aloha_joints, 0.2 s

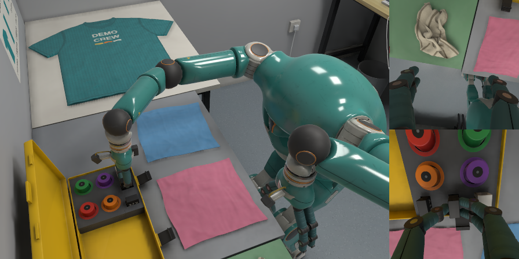R joints 122 39 -69 57 -92 96 -38, 664 -89 844, 5 0 -100, -14 -99 -1, 15, tips 0 -16 145, 12 15 146, -12 16 146. L joints 149 98 -83 112 -60 109 -39, 415 312 1012, 0 0 -100, 0 -100 0, 126, tips 0 75 145, 12 -74 147, -12 -74 147. Torso joints 310. Base. Camera 790 581 1689, -34 -63 -70, -88 48 0
[2.604, 1.704, -1.454, 1.956, -1.050, 1.896, -0.689, 1.00, 0.000, 0.075, 0.145, 0.012, -0.074, 0.147, -0.012, -0.074, 0.147, 2.126, 0.685, -1.208, 0.989, -1.612, 1.673, -0.660, 0.12, 0.000, -0.016, 0.145, 0.012, 0.015, 0.146, -0.012, 0.016, 0.146, 0.310, 0.000, 0.000, 0.000]

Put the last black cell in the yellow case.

[2.604, 1.704, -1.454, 1.956, -1.050, 1.896, -0.689, 1.00, 0.000, 0.075, 0.145, 0.012, -0.074, 0.147, -0.012, -0.074, 0.147, 2.123, 0.681, -1.210, 0.986, -1.614, 1.668, -0.661, 0.00, 0.000, -0.002, 0.139, 0.012, 0.005, 0.142, -0.012, 0.006, 0.142, 0.310, 0.000, 0.000, 0.000]
